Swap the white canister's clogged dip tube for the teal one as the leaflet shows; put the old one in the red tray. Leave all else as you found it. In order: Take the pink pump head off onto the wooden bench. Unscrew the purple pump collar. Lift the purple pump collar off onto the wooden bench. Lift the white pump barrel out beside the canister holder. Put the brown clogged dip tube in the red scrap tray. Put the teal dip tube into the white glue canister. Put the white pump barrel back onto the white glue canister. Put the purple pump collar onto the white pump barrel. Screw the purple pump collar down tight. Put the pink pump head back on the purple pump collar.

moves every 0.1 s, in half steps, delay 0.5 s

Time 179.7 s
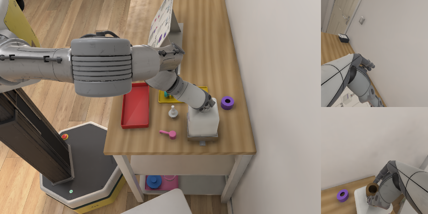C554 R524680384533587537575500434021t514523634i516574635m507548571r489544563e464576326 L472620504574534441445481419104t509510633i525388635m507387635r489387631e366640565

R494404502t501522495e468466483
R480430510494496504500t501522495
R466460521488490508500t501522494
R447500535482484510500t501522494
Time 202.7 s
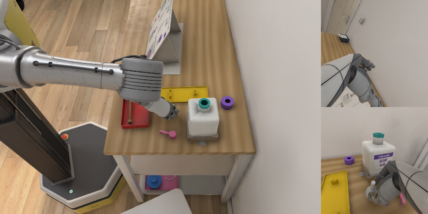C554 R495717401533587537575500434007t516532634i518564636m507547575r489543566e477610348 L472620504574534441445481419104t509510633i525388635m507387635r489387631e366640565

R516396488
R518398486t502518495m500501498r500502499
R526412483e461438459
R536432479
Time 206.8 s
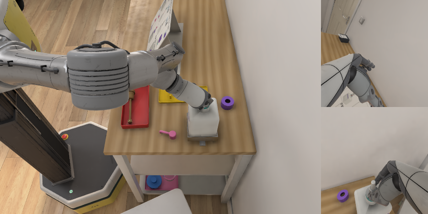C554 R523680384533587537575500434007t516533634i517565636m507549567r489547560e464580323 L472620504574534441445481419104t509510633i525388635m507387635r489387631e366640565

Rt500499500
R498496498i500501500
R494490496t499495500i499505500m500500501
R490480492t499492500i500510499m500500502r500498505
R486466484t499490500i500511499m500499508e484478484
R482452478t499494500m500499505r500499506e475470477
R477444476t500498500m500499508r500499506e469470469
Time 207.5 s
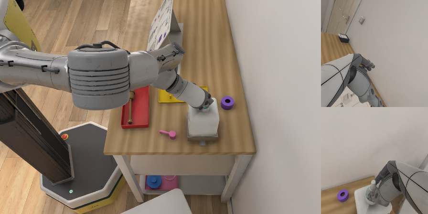C554 R523681384533587537575500434011t515531634i517567636m507549567r489547560e464580323 L472620504574534441445481419104t509510633i525388635m507387635r489387631e366640565

R477446476m500500506r500499505e467474467
R484460482t500501500r500499504
R490474488r500499502
Rm500500501
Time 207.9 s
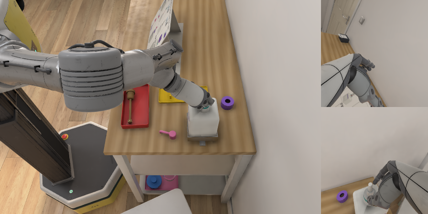C554 R522676382533587537575500434024t514522634i516578635m507548572r489545565e461577320 L472620504574534441445481419104t509510633i525388635m507387635r489387631e366640565

R498496498
hold
R496498500
hold
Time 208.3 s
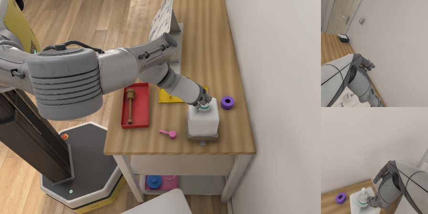C554 R518666378533587537575500434025t514522634i516580635m507547579r489544571e454572313 L472620504574534441445481419104t509510633i525388635m507387635r489387631e366640565

Rt499497501i500505502m499500505
Rt498487501i503514502m498504523
Rt496477501i504524501m498528546
Rt496474499i505522499m500554548
Rt497481497i505516498m501554529
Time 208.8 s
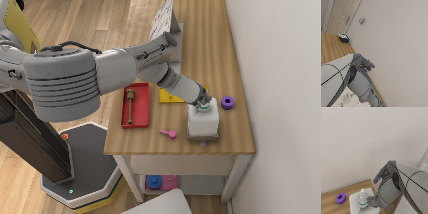C554 R518665377533587537575500434025t514522634i516580635m507547580r489543571e453571312 L472620504574534441445481419104t509510633i525388635m507387635r489387631e366640565

Ri505509498m501538508
Rm501518500
hold
R500498500t501504501i500499501m500497500
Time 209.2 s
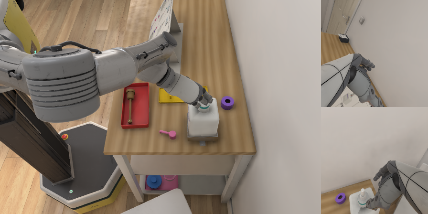C554 R518665377533587537575500434048t512509636i519595638m505552606r489543571e453571312 L472620504574534441445481419104t509510633i525388635m507387635r489387631e366640565

R508498508498498500500t501507501i500495501m500491500
R518498520496494502500t502510500i500492500m500489500
R539496539492490506500t502510500i500491500m500489500
R555498555488486508500t502510500i500490500m500489500
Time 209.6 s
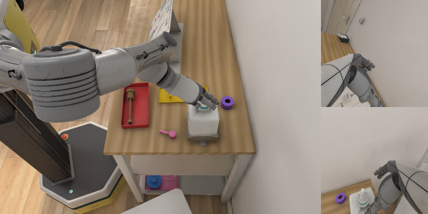C554 R518665377533587537575500434103t509490633i525612635m506610635r489543571e453571312 L472620504574534441445481419104t509510633i525388635m507387635r489387631e366640565

R565502565486482510500t501505500i500490500m500495500e546498581
R565512565484480510500t501504500i500496500m500495500
R559526561484480508500t501504500i500497500
R551544553484480508500t500501500i501500500m500499500
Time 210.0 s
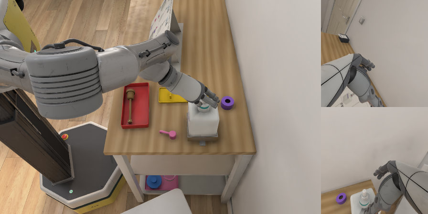C554 R520665379532587537576500435091t510497634i525607636m506603635r489543571e455571314 L472620504574534442445481419104t509510633i525388635m507387635r489387631e366640565

R545562545482482506500t500507500i500496500m500497500r500500499
R541576539482482506500t500502500i500498500m500499500r499500500
R537586539482480506500t500503500i500499500m500498500r499500500
R535588537482480504500t500499500i500499500m500501500r500500501
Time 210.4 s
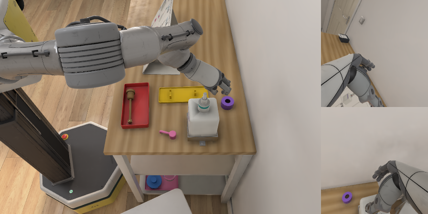C554 R532667391521593531583500445072t511506634i525595636m506594635r489543571e463571329 L472620504574534442445481419104t509510633i525388635m507387635r489387631e366640565

R535588535482480504500t500499500
R535586535484480504500
R533582533484482504500t500499500
R529576531486484504500
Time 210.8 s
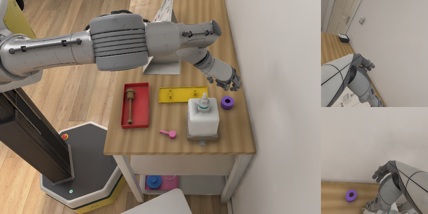C554 R542679401511597521590499457064t512512634i525592636m506591635r489543571e472580345 L472620504574534442445481419104t509510633i525388635m507387635r489387631e366640565

R520558522488488502500
R512536512492492500500
R504514504
hold
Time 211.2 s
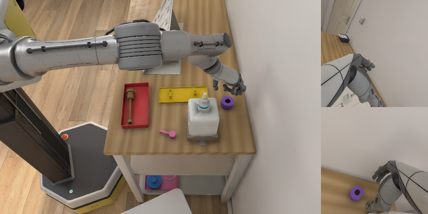C554 R550698409503600509596499471064t512511634i525592636m506591635r489543572e477596359 L472620504574534442445481419104t509510633i525388635m507387635r489387631e366639565

hold
hold
hold
hold
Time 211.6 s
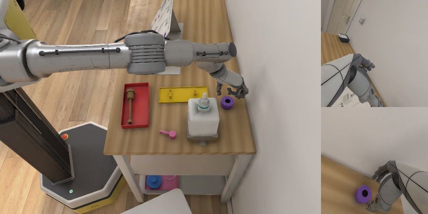C554 R555711414499600500598501479065t512510634i525592636m506592635r489543572e478610369 L472620504574534442445481419104t509510633i525388635m507387635r489387631e366639565

hold
R498498496
hold
hold
hold
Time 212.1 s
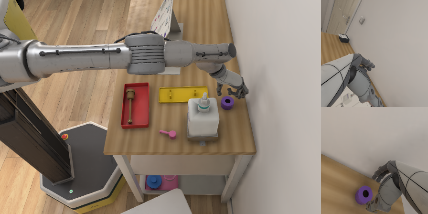C554 R555711414500600500598500480065t512510634i525592636m506592635r489543572e478610369 L472620504574534441445481419104t509510633i525388635m507387635r489387631e366640565

R498506498
R496516498
R496532500
R496546500t500502500i500499500m500498500
R496552500t501505500i500496500m500495500
R496548498i500496500
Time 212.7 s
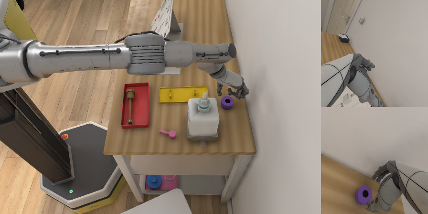C554 R555711414500600500598500480065t512510634i525592636m506592635r489543572e478610369 L472620504574534441445481419104t509510633i525388635m507387635r489387631e366640565

R496534498t501505500i500496500m500495500
R498518498t501504500i500495500m500495500
R496506498t501504500i500495500m500495500
Rt501504500i500495500m500495500
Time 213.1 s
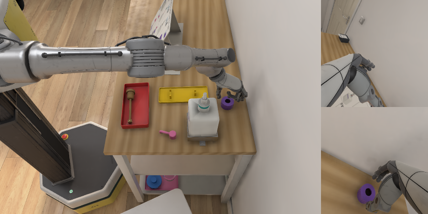C554 R555718414500600500598500480064t512511634i525591636m506591635r489543572e478616371 L472620504574534442445481419104t509510633i525388635m507387635r489387631e366640565

R498498498t500499500i500495500m501500500
Rt500507499i500497499m500497499r500500499
Rt502522496i499491498m500490497r500500497
Rt503536491i498485497m499484495
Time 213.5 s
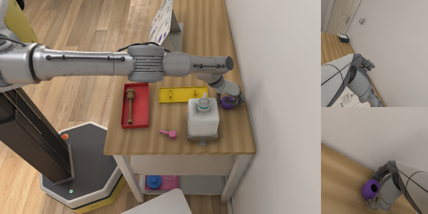C554 R555726414500600500598500480052t513517634i525586636m506585635r489543572e477623373 L472620504574534441445481419104t509510633i525388635m507387635r489387631e366639565

R496498498t504538489i498482496m500482494r500500497
Rt504538489i498480496m500480494r500500497
R496494498t503537489i498479496r500500497
R498480498t503537489m499480494r500500497
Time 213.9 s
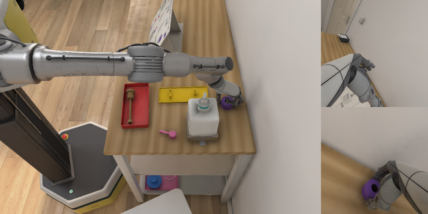C554 R555726414500600500598500480049t513517634i526582636m507582635r489543572e477623373 L472620504574534441445481419104t509510633i525388635m507387635r489387631e366640565

R496460498500498500500t504538488m499481494r500501497
R486436496500492500500t504539488r500501497e508442478
R474416495500486500500t504539487r500501497e507418464
R462404493500480500500t504539487r500501497e503408452
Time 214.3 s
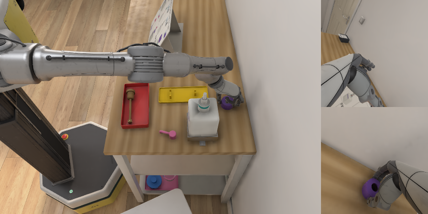C554 R555726414500600500598500480045t514520634i526582635m507581635r489543568e477623373 L472620504574534441445481419104t509510633i525388635m507387635r489387631e366640565

R454400493500474502500t503538488e497406446
R452402491500472502500t503538488i498480495r500501499
R452402491500472502500t503538488r500501499
R452404491500472502500t503538488
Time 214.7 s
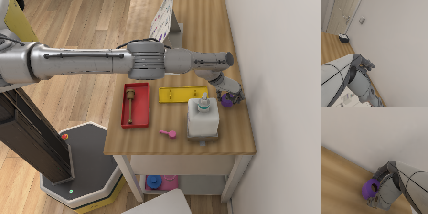C554 R554719414501600500598499482045t513520634i526581636m507581635r489544564e478615371 L472620504574534441445481419104t509510633i525388635m507387635r489387631e366640565

R452402493500472502500t503538488
R452402491500472502500t503538488
R452404487500472502500t503538488
R455418477500472504500t503538488
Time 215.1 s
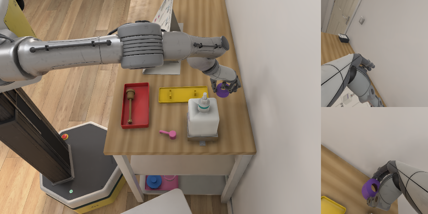C554 R546699413501600500600499499045t514520634i526582636m507581635r489545561e477594359 L472620504574534441444481419104t509510633i525388635m507387635r489387631e366639565

R459434461500472502500t503538488
R467452439500472502500t503538488
R472470423500472502500t503538488
R476486410500474502500t503538488
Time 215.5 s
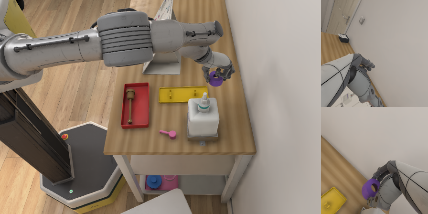C554 R536680411502600500598498519045t514520634i526581635m507581635r489546560e472579346 L472620504574534441444481419104t509510633i525388635m507387635r489387631e366640565

R480494410500476502500t503538488
R485498430502480502500t503538488
R491500454502488502500t503538488e479516462
R496500478500494500500t503538488e492506486
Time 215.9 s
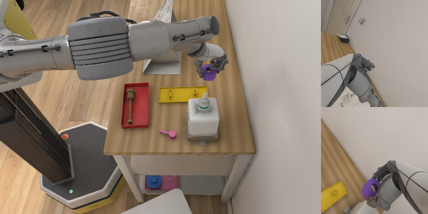C554 R528666404501600500593499538045t514520634i526581635m507581635r489546560e464572330 L472620504574534441444481419104t509510633i525388635m507387635r489387631e366640565

Rt503538488
Rt503538488
Rt503538488
Rt503538488
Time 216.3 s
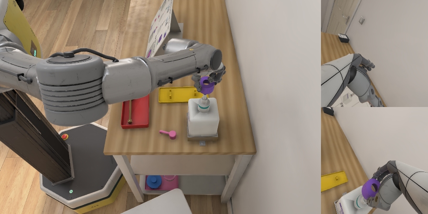C554 R524664387500600500585500553045t514520634i526581635m507581635r489546560e455576312 L472620503574534441445481419104t509510633i525388635m507387635r489387631e366640565

R496506500t503538488
R496516500t503538488
R496532500t503538488
R496546500t503538488
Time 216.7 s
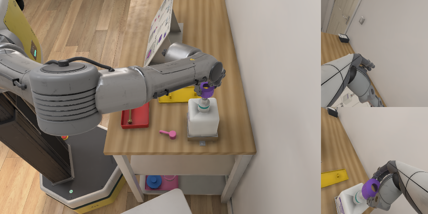C554 R524664385500600500583500555045t514520634i526581635m507581635r489546560e454576310 L472620504574534441445481419104t509510633i525388635m507387635r489387631e366640565

R496550500t503538488
R498544500t503538488
R498538498t503538488
R496532500t503538488
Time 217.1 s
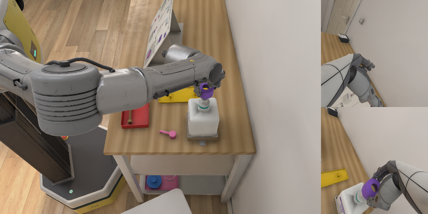C554 R524666384500600500583500555045t514520634i526581635m507581635r489546560e454577310 L472620503574534442445481419104t509510633i525388635m507387635r489387631e366640565

R496528500t503538488
R496522500t503538487e512510514
R498516500t503538487e510506514
R498510500t503538488e508506510
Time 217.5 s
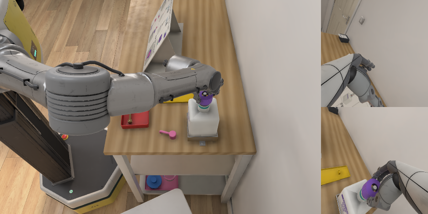C554 R524676384500600500583500555045t514520634i526581635m507581635r489546560e457580312 L472620504574534442445481419104t509510633i525388635m507387635r489387631e366640565

Rt503538488e506506506
Rt503538488
Rt503538488
Rt503538488
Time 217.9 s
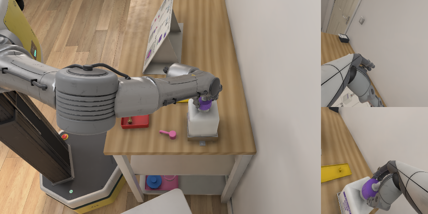C554 R524682384500600500583500555045t514520634i526581635m507581635r489546560e459583314 L472620504574534442445481419104t509510633i525388635m507387635r489387631e366640565

R496500500500504500500t503538488
R494502500500522502500t503538488e508492518
R494502500500542502500t502538488
R496502500500554500500t502538488
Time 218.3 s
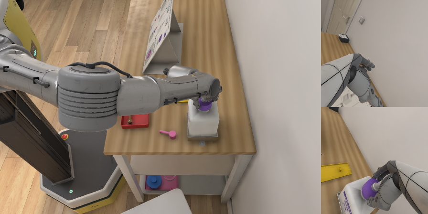C554 R524683385500600500583500555045t514520634i526582635m507581635r489546560e460583314 L472620504574534442445481419104t509510633i525388635m507387635r489387631e366640565

R496502500498572500500t502538488
R496502500498596500500t502538488
R498502500498612500500t502538488
R498502500498614500500t502538488e546514593
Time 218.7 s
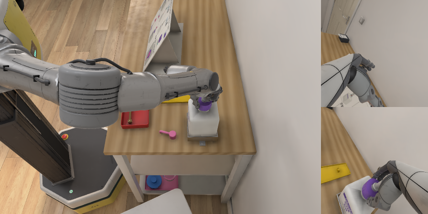C554 R524684385500600501588500547045t514520634i526582635m507581635r489546560e460582315 L472620503574534442445481419104t509510633i525388635m507387635r489387631e366640565

R498502500498614500500t502538488
R498502500498614500500t502538488
R498502498498616500500t502538488m500482494
R498502498498616500500t502538488
